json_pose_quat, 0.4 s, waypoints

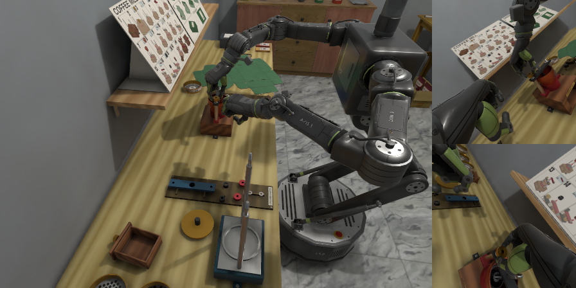R 580 52 194, -1 2 -100, 82 57 0, 10, tips 14 31 124, 15 67 125, 7 45 63, -10 43 56, -22 42 51. L 510 213 218, 44 -24 -87, -76 41 -50, 12, tips 17 -27 106, 18 -66 108, 6 -44 74, -10 -40 66, -22 -39 60. Base. Camera 448 977 760, 11 -74 -66, -99 -14 0
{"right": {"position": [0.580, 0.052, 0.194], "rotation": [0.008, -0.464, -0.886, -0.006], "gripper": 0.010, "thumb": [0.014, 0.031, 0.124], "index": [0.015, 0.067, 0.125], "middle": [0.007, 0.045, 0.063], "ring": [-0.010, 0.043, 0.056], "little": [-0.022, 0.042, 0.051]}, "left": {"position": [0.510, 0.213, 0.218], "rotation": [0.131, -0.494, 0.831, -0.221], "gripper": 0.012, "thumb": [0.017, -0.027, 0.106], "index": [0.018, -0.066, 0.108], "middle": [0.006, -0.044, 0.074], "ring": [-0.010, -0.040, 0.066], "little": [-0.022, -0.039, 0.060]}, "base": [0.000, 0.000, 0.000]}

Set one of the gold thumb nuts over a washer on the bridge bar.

{"right": {"position": [0.580, 0.052, 0.201], "gripper": 0.000, "thumb": [0.015, 0.044, 0.120], "index": [0.017, 0.053, 0.121], "ring": [-0.010, 0.044, 0.055]}, "left": {"gripper": 0.013, "ring": [-0.010, -0.041, 0.065], "little": [-0.021, -0.040, 0.060]}}
